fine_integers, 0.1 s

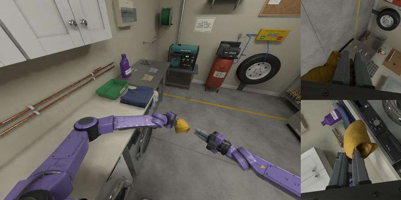R 511 -188 154, 63 75 -21, -37 6 -93, 12. L 607 -81 122, 58 -63 -51, 52 -20 83, 11. Base. Head 11 40. Camera 133 17 674, 75 15 -64, 20 -98 0
51095,-18762,15369,-15586,8802,-2686,1237,60707,-8143,12198,18671,10105,2921,1112,0,0,0,2005,6996

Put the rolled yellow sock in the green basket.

51087,-18777,15371,-15584,8801,-2686,1237,60692,-8158,12205,18690,10093,2922,618,0,0,-268,2002,6997
